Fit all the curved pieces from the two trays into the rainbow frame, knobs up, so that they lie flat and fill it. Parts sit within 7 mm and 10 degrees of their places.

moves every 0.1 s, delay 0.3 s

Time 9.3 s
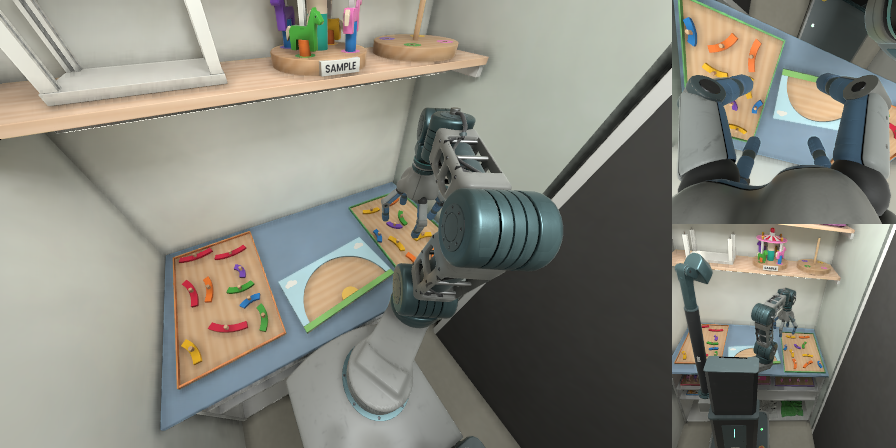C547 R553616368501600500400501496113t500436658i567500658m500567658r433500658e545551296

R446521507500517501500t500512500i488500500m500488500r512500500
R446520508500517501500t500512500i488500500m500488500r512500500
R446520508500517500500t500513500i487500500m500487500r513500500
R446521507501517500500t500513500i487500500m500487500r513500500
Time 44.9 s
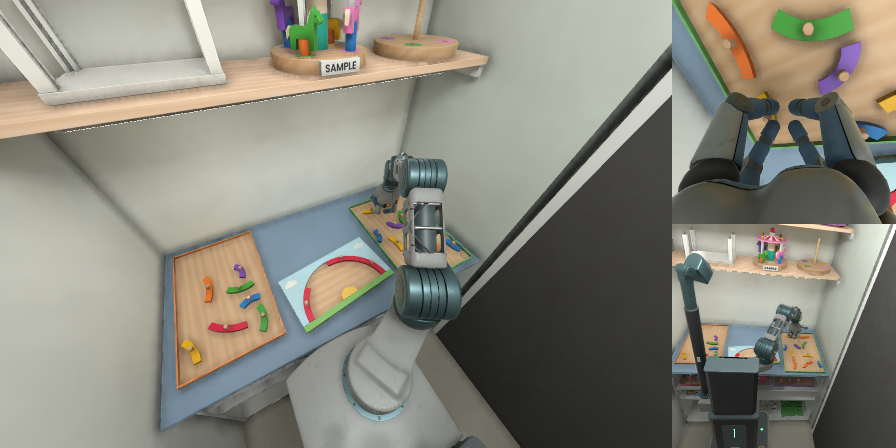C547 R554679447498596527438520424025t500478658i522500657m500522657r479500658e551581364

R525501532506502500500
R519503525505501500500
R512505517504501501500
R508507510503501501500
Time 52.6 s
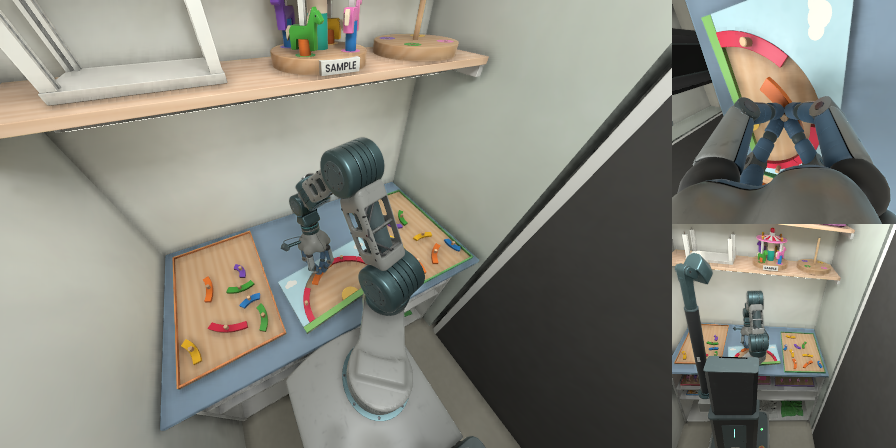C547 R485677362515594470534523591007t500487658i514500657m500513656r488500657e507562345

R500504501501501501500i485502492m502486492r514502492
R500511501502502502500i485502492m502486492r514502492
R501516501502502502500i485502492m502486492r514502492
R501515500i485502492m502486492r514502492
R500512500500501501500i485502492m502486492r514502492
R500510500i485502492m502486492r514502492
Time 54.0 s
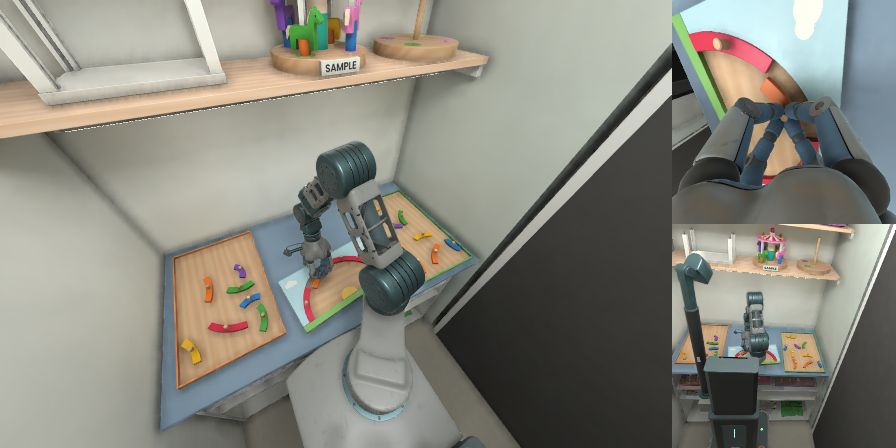C547 R484686362512595472536523591007t500487658i514500657m500513656r488500657e504566350

Ri485502492m502486492r515502492
R500501500i485502492m502486492r515502492
Ri485502492m502486492r515502492
Ri485502492m502485492r514502492
Ri485502492m502485492r515502492
Ri485502492m502485492r515502492
Ri485502492m502486492r515502492
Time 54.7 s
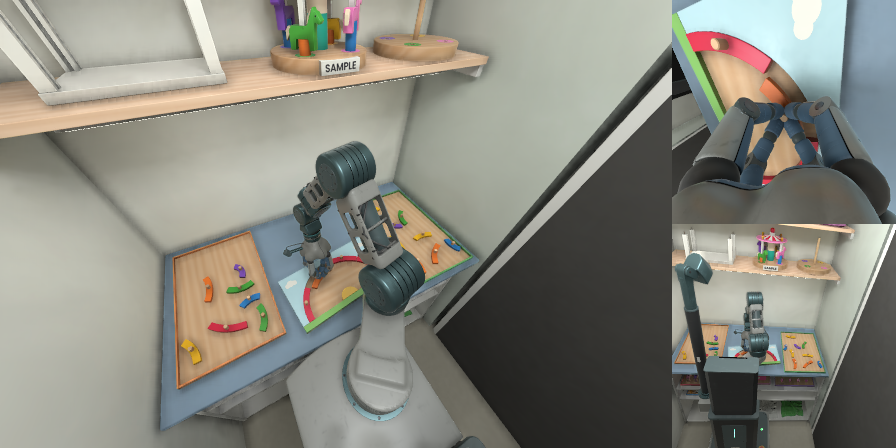C547 R484687363512595472536522591007t500487658i514500657m500513656r488500657e504566350

Ri485502492m502486492r515502492
Ri485502492m502486492r515502492
Rt500509495i486502492m502486492r514502492
Rt500504498i493501497m501493497r507501497
Rt500499500i501500500m500501500r499500500
Rt500498500i503500500m500503500r498500500
Rt500496500i504500500m500504500r496500500
Rt500493499i507500499m500508500r492500499
R500500500i505500500m500510501
Rt500496500m500511502r495500500
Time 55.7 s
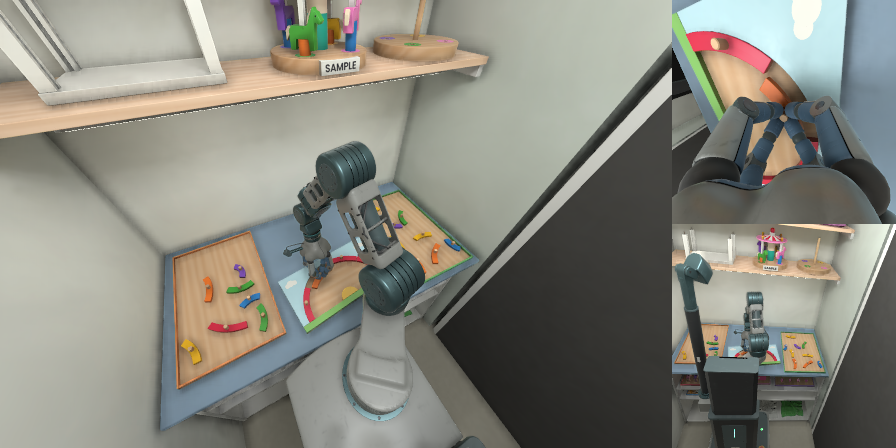C547 R484687363512595472536522591010t500485658i516500657m500514656r486500658e504566350

Rm500510502
R500499500m500509503
R500495500t500501500m500509503
R499490499500498501500m500507503
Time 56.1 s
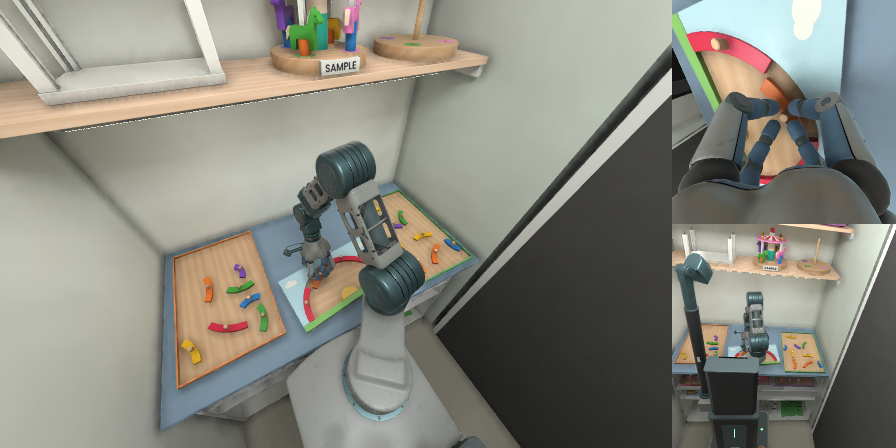C547 R484686363512595472535522591023t500478657i521500657m500520655r479500657e504566350

R498485498500495502500m500499501
R496485497499491503500m500494500
R493488495499487504500m500493499
R489493493500484505500m500495499
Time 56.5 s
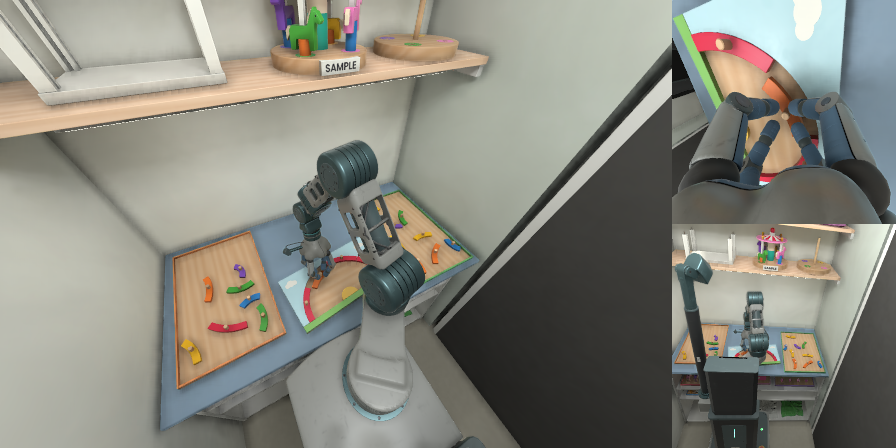C547 R484684362512595472534522591031t500479657i521500657m500529658r478500658e505564348

R486497490500482505500
R483500488500481505500
R481501487500481506500
R480501487500482506500
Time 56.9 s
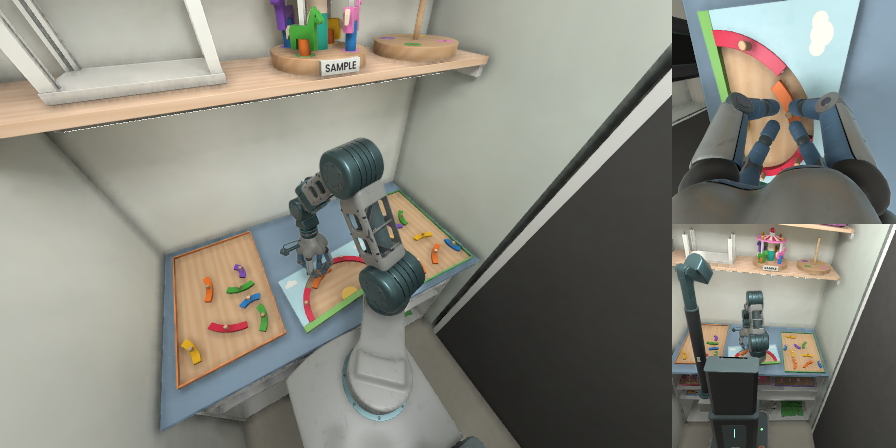C547 R482679361511596474520524595026t500479657i522500657m500524658r478500658e506561344

R480500487500482505500
R480500487500481505500
R480500487500481505500
R481501487500482505500
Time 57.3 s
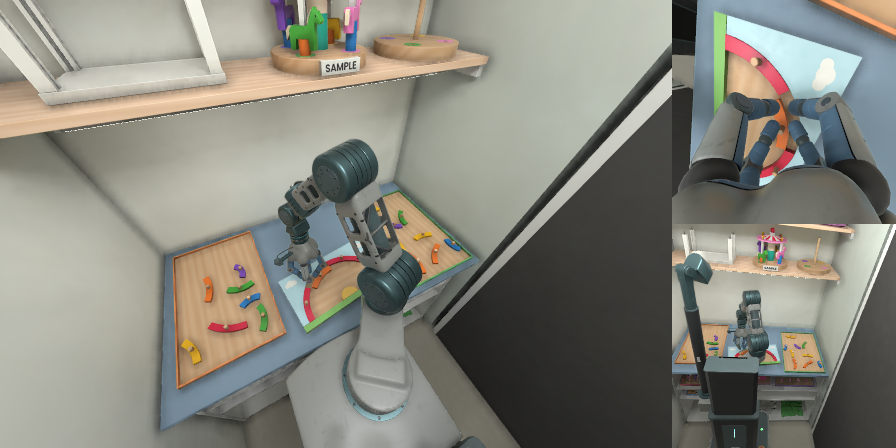C547 R475679356510597477492524597024t500479657i522500657m500522658r478500658e503561341

R481501488500482505500
R481501488500481505500
R481500487500481505500
R481500487500481504500
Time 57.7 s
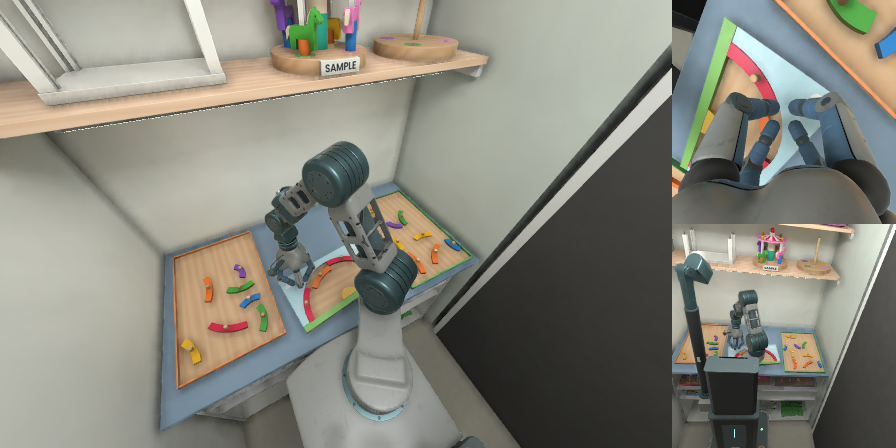C547 R465679350509598480461522589024t500479657i522500657m500522658r478500658e499561338

R481500487501481504500
R480501487501481504500
R480501487501482504500
R481501487500482504500
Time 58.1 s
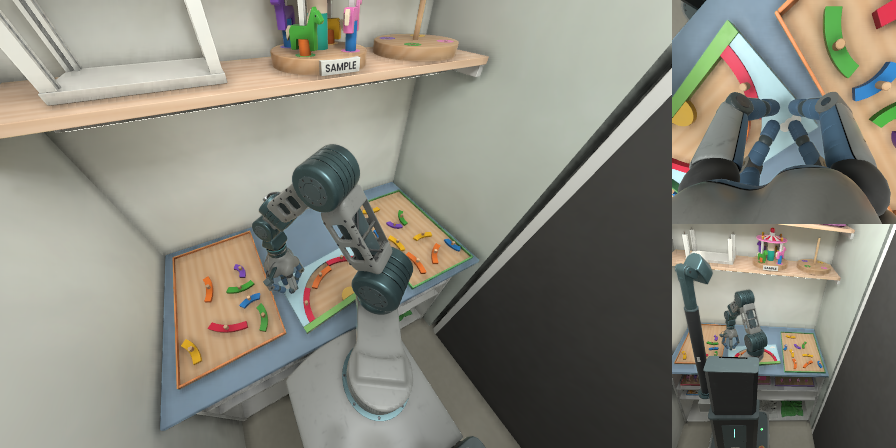C547 R457679345508598482437519575024t500479657i522500657m500522658r478500658e494561335

R481500487500481504500
R481500487501481504500
R480501487501481504500
R480501487501481503500
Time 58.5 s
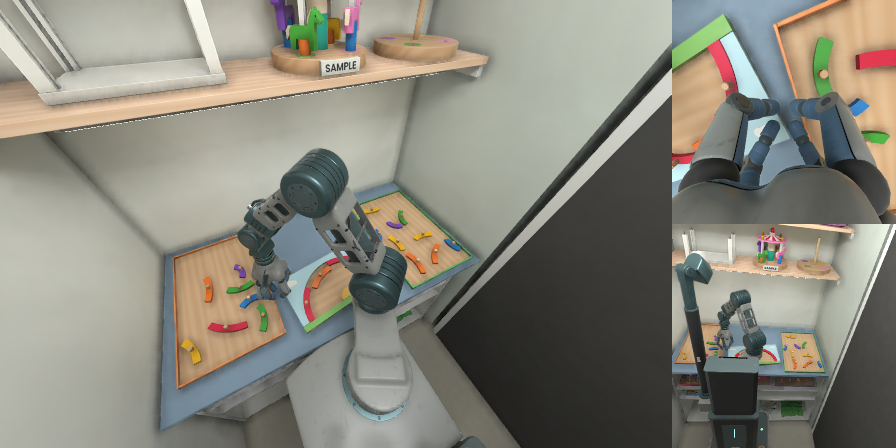C547 R449679339507599485418514555024t500479657i522500657m500522658r478500658e490561332

R481500487501481503500
R481500487501481503500e491506493
R481501487501481503500
R481501488501481503500
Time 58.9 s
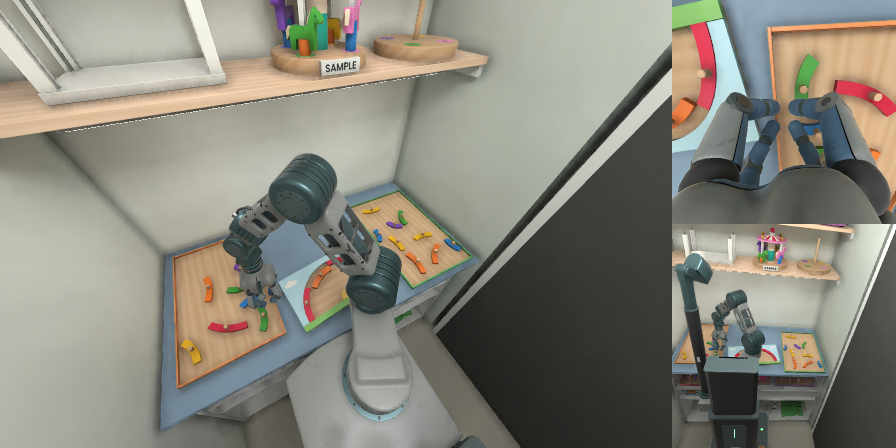C547 R440679334505599488405509530024t500479657i522500657m500522658r478500658e485562329

R480501487501481503500
R480500487502481503500
R481500487502481503500
R480500487501481502500
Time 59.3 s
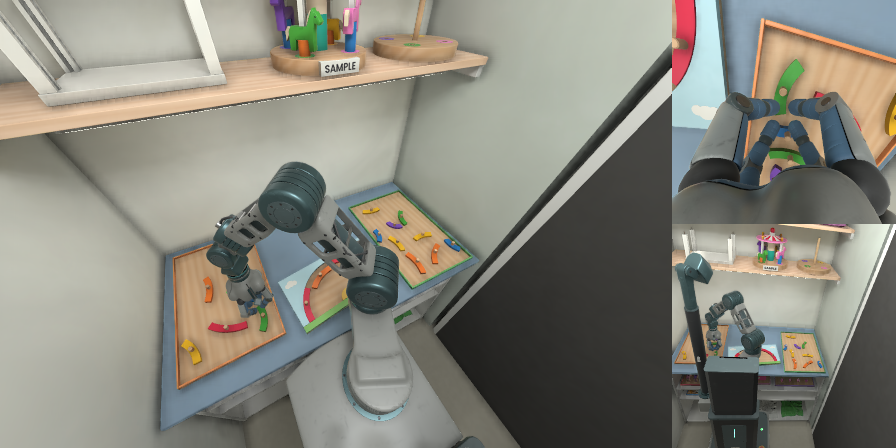C547 R432679329504599491400504502024t500479657i522500657m500522658r478500658e480564326

R481501487501481502500
R481501487502481502500
R481501486502481502500
R481500487502481502500
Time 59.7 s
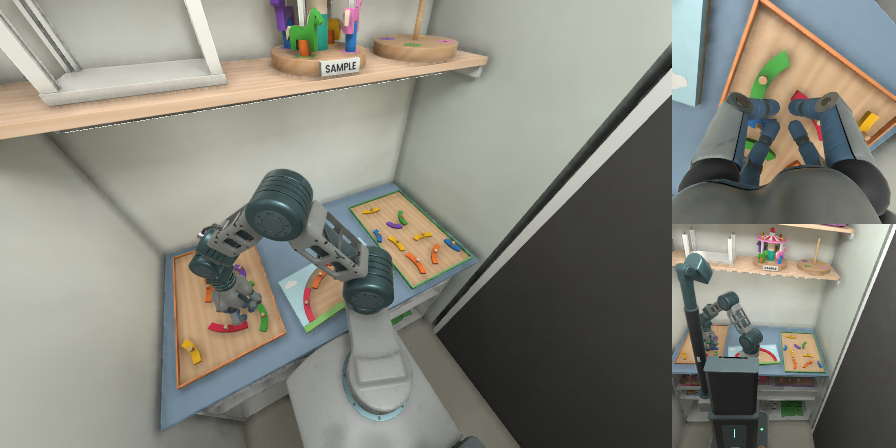C547 R424679323503600494403501475024t500479657i522500657m500522658r478500658e475566322

R483500489502481502500
R486502491502482501500
R489504493502483501500
R492505495501487501500
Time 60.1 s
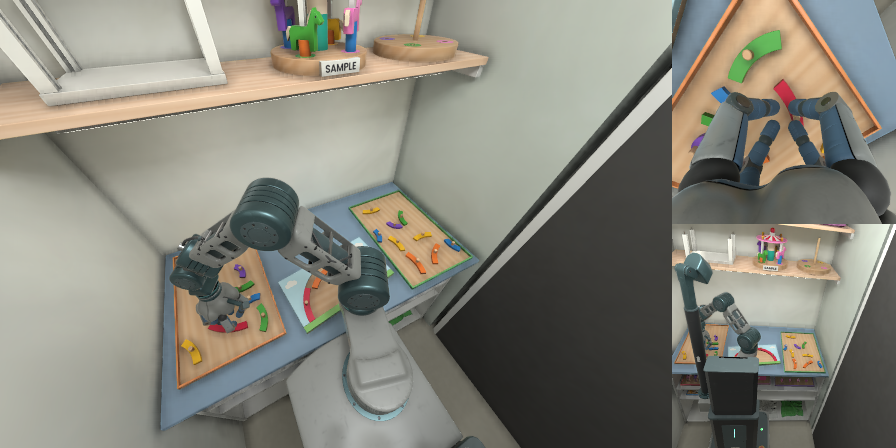C547 R417680318502600497412500452024t500479657i522500657m500522658r478500658e470567318

R496506497501491501500
R498505499500495501500
R499504499500498500500
R500502500
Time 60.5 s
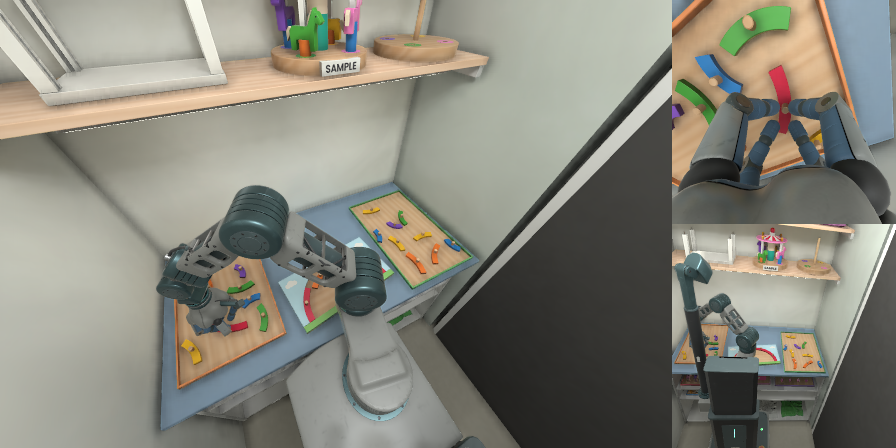C547 R411680315501600500428500431024t500479657i522500657m500522658r478500658e466569315

hold
hold
R501506501
R501512501
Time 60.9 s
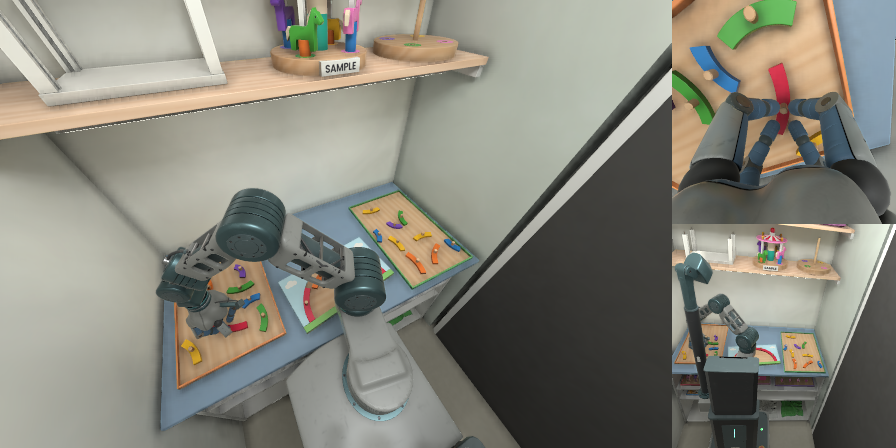C547 R410682314500600500432500426024t500479657i522500657m500522658r478500658e465570315

R500514500
R500511500t500505500i496500500m500495500r505500500
R500508500
R500505500t500505500m500495500r505500500
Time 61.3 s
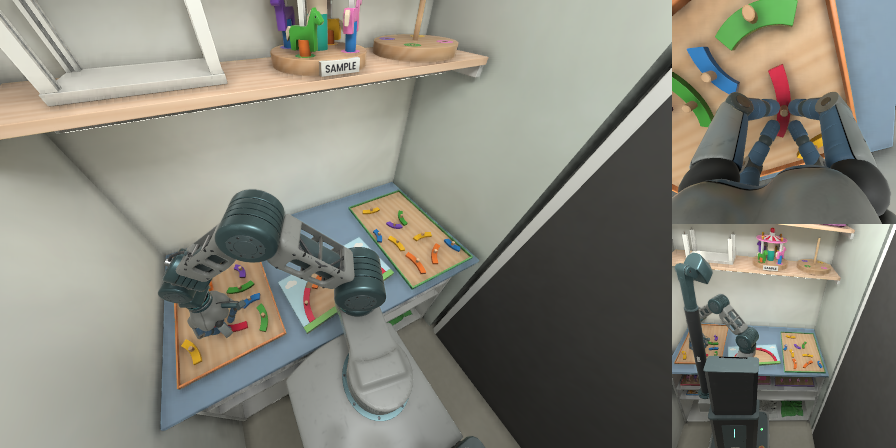C547 R410685315500600500432500426024t500479657i522500657m500522658r478500658e464571315

Rt500505500i496500500m500495500r506500500
Rt500505500i496500500m500495500r505500500
Rt500505500i496500500m500495500r506500500
Rt500500499i496500501m500499500r501500500
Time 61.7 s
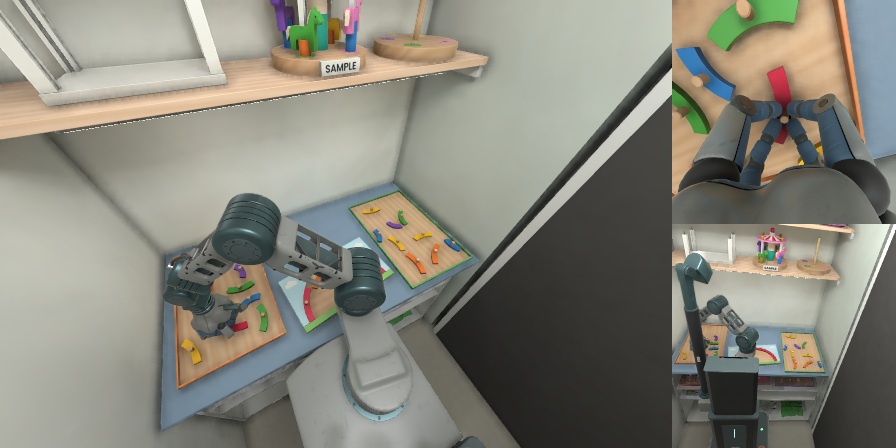C547 R410688314500600500432500427015t500483657i518500657m500518658r483500658e462573315

R500499500t500502499i498500499m500496498r504500498
R500496500t500506497i493500496m500490495r509500495
R500489500t500510495i488500492m500485491r515500491
R501483500500501500500t500511495i485500492m500483491r516500491
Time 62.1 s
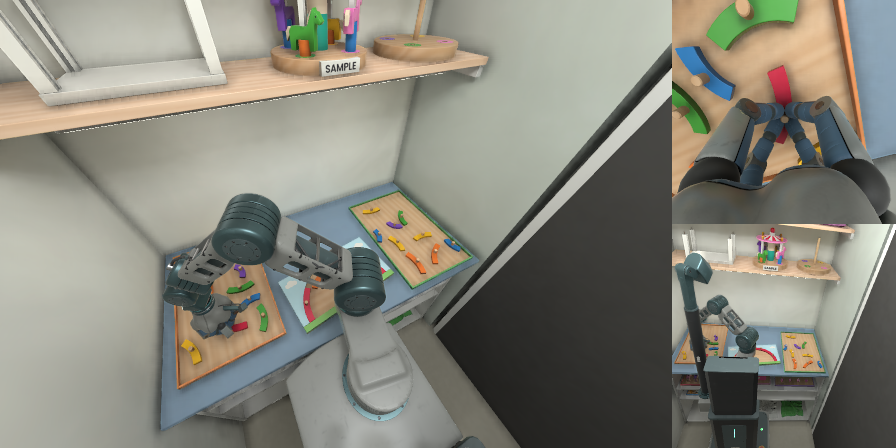C547 R410688314500600500432500427010t500487658i515500658m500515659r486500659e462573315

R502480501500504500500i486500492
R503480502500507500500t500510495
R506484505500511500500
R511488508500515500500
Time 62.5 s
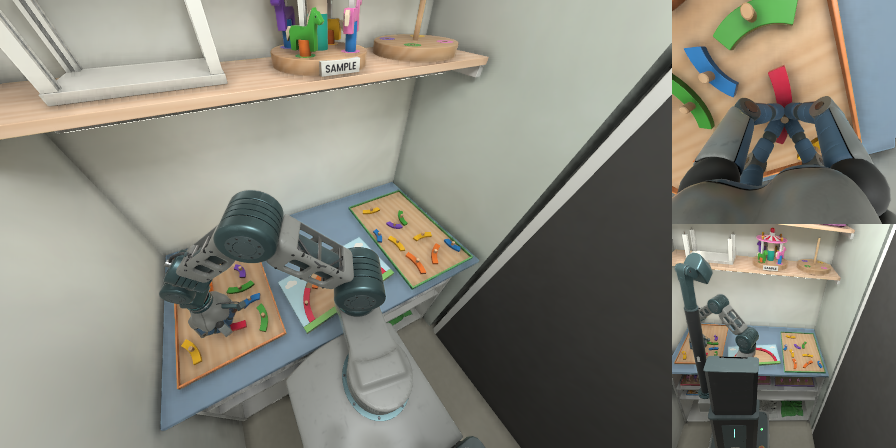C547 R410684314500600500432500427007t500488657i514500657m500514657r488500657e464570315

R516493512500518500500
R519496514500519500500
R521498516500519500500
R523500517500519499500
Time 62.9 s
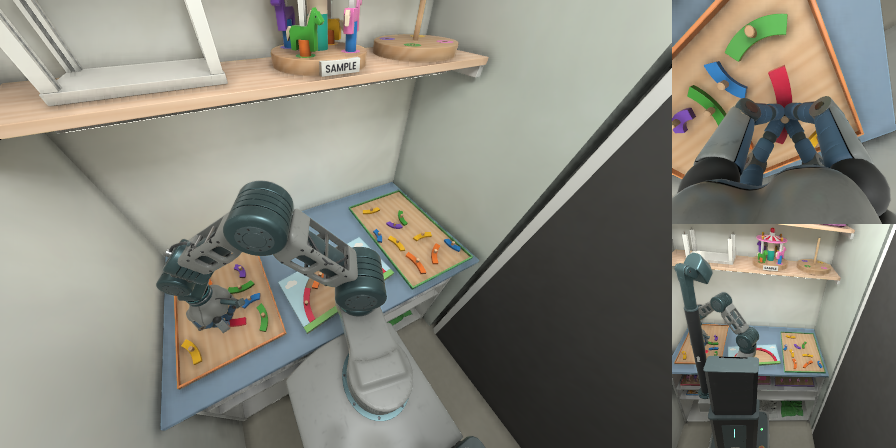C547 R413677316500600500421500438007t500488657i514500657m500514658r488500657e469566316

R524501517500519499500
R524501517500519500500
R524500517500519500500e521498508
R524500518500520500500e520499508
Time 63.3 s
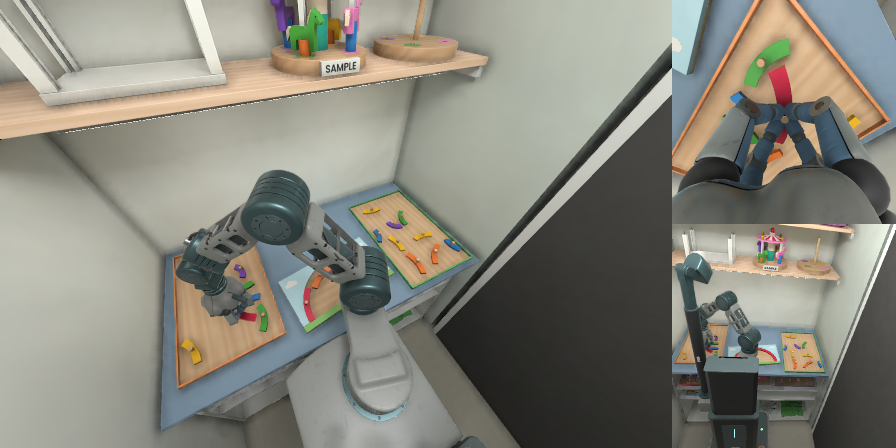C547 R422675323500600500407500462007t500488657i514500657m500514658r488500657e476563319

R523500518500520500500e518496507
R523500517500519500500
R524501517500519499500
R524500517500519499500
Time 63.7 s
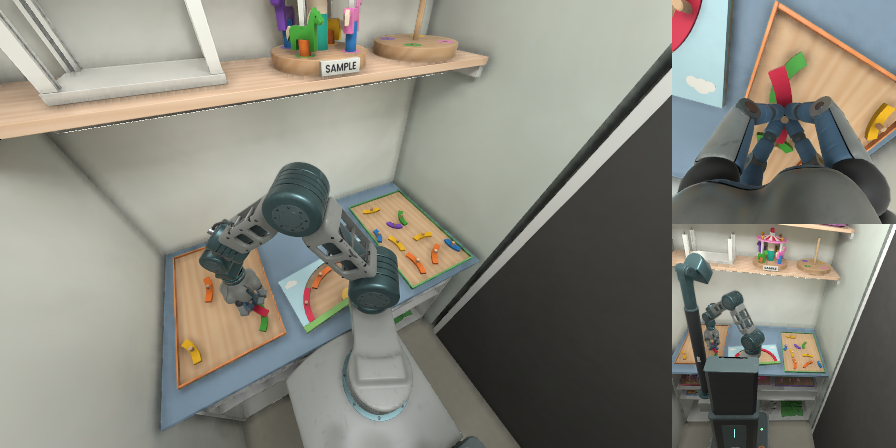C547 R430675329500600500401500486007t500488657i514500657m500514658r488500657e484562322

R523501517500519500500
R523500517500519500500
R524500518500519500500
R524501518500519500500
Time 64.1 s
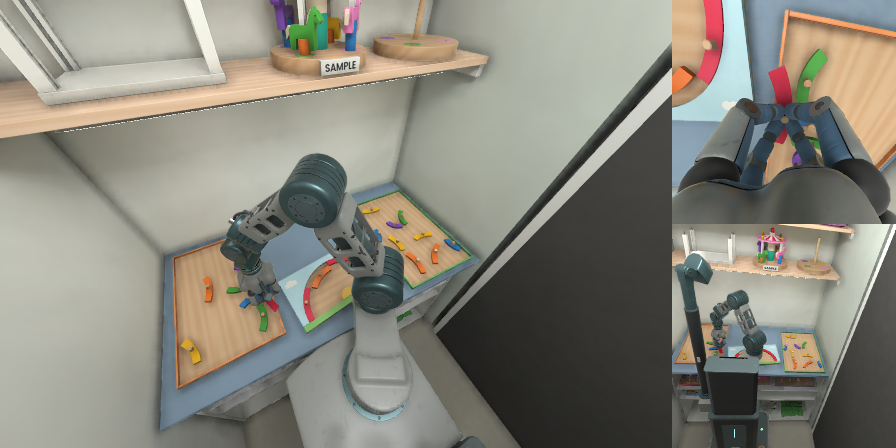C547 R442675337500600500402500518007t500488657i514500657m500514658r488500657e491559325

R524501517500519500500
R524501517500519499500
R523500517500519499500
R523500517500519500500
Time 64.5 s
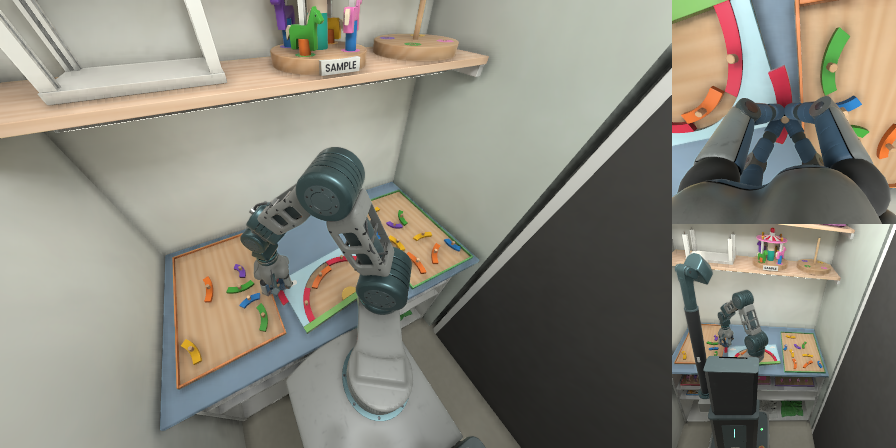C547 R450675344500600500409500541007t500488657i514500657m500514658r488500657e498558328

R524500517501519500500
R524501517500520500500
R523501517500520500500
R523500518500519500500
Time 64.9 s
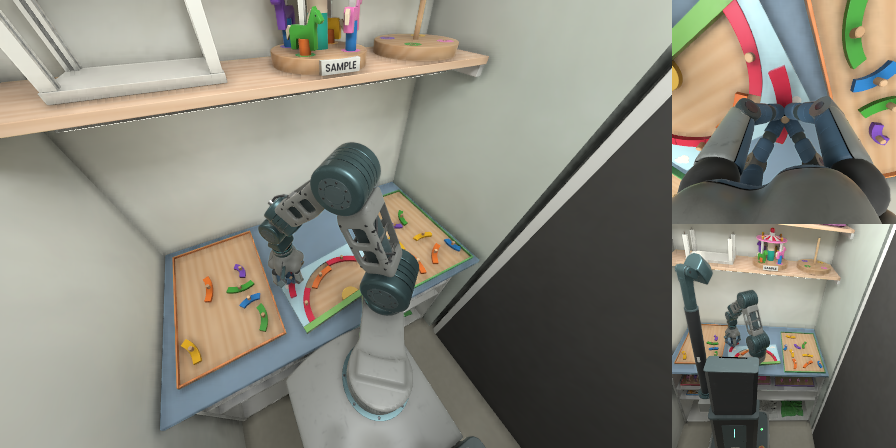C547 R461675352500600500426500568007t500488657i514500657m500514658r488500657e505557330

R522500516500519500500
R520501514500519500500
R516502512501518500500
R512504509501516499500
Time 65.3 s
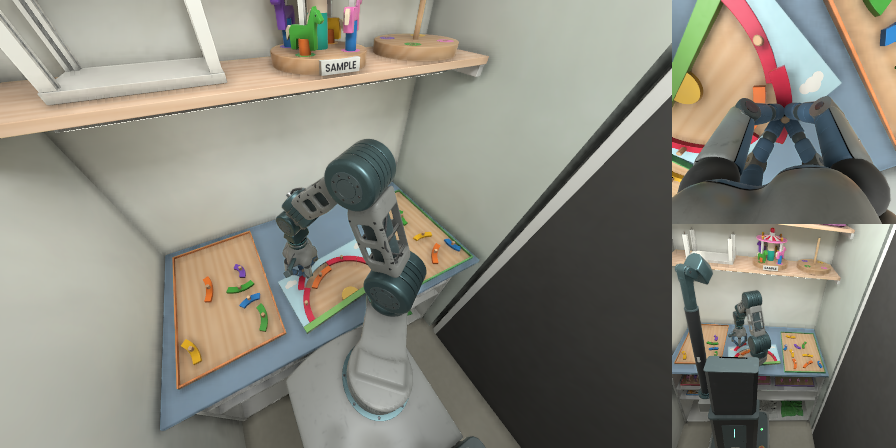C547 R471675359500600500449500586007t500488657i514500657m500514658r488500657e510556332

R508506505500512499500
R504507503500507500500
R501505501
R500503500500501500500
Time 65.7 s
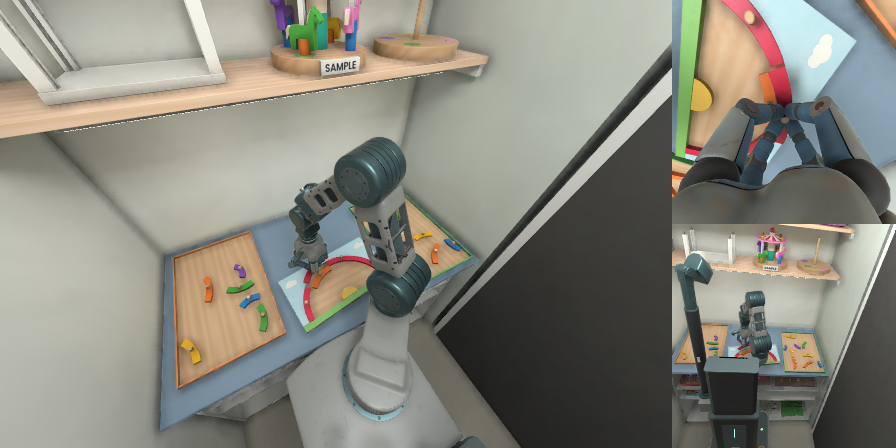C547 R478676364500600500470500595007t500488657i514500657m500514658r488500657e514556333

hold
hold
hold
R500501500
